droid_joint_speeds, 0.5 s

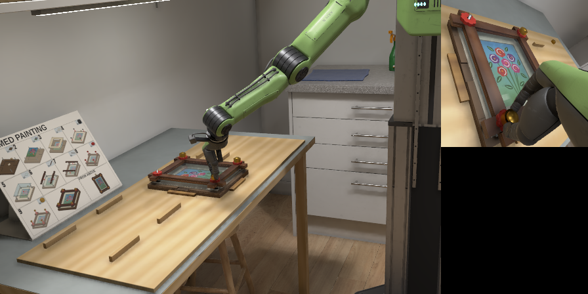R joints 27 36 34 -87 113, 355 -583 81, -5 6 -100, -75 -66 0, 8, tips 14 31 124, 15 64 125, 7 45 63, -10 42 56. Torso joints 887. Base. Camera 1692 151 648, -84 -45 -30, -45 89 -7

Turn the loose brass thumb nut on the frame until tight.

[-0.66, 0.09, 0.91, 0.36, -1.16, 0.86, -0.006, -0.035, 0.009, -0.005, 0.034, 0.010, 0.000, 0.000, 0.000, 0.000, 0.000, 0.000, 0.000, 0.000, 0.000, 0.000]
